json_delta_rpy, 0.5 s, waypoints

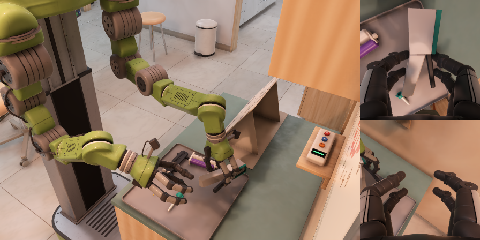R 581 -145 972, 88 32 -35, 44 -82 36, 50, tips 18 -33 146, 18 33 147, -18 33 147, -18 -33 147. L 598 60 841, 25 0 -97, 89 -40 23, 34, tips 18 25 146, 18 -25 146, -18 -33 146, -18 33 146. Base. Camera 850 -582 1597, -43 66 -61, 83 55 0

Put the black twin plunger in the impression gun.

{"right": {"position": {"x": -46.2, "y": 49.7, "z": -35.6}, "rotation": {"roll": -13.8, "pitch": 14.5, "yaw": 5.9}, "grip": 0.39, "thumb": {"thumb_x": 0.0, "thumb_y": 0.1, "thumb_z": 0.0}, "index": {"index_x": 0.0, "index_y": -0.3, "index_z": 0.1}, "middle": {"middle_x": 0.0, "middle_y": -0.3, "middle_z": 0.1}, "ring": {"ring_x": 0.0, "ring_y": 0.3, "ring_z": 0.1}}, "left": {"position": {"x": -6.3, "y": 8.0, "z": 11.2}, "rotation": {"roll": 4.1, "pitch": -5.7, "yaw": -19.6}, "grip": 0.15, "thumb": {"thumb_x": 0.0, "thumb_y": -28.0, "thumb_z": -12.0}, "index": {"index_x": 0.0, "index_y": 40.3, "index_z": -21.5}, "middle": {"middle_x": 0.0, "middle_y": 43.1, "middle_z": -18.6}, "ring": {"ring_x": 0.0, "ring_y": -41.6, "ring_z": -17.4}}}
